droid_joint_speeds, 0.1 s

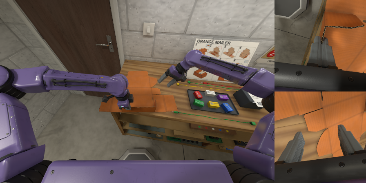R joints 113 50 61 89 -26 -77 47, 554 -185 103, 0 50 -86, 0 86 50, 70. L joints 117 36 66 122 -53 -77 11, 385 53 67, 0 -14 -99, 100 0 0, 3. Torso joints 709. Base. Head 0 52. Camera 125 0 558, 61 0 -79, 0 -100 0

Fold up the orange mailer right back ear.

[-0.52, 0.21, 0.11, -0.15, 0.19, 0.34, -0.72, 0.25, -0.06, 0.28, 0.04, 0.13, -0.11, 0.18, -0.17, 1.00, 0.000, 0.000, 0.000, 0.00, 0.00, 0.00]
